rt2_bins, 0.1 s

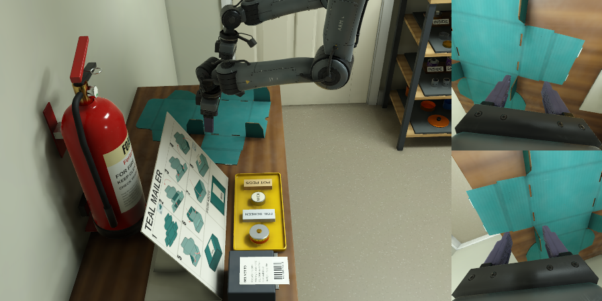R 427 -176 98, 11 17 -98, -2 99 17, 64. L 425 113 98, 12 -17 -98, 1 99 -17, 65. Base. Camera 99 1301 1025, 18 -74 -65, -98 -18 -7

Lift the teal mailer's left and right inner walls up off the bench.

0 122 113 118 123 131 128 82 122 143 118 133 130 128 80 128 128 128
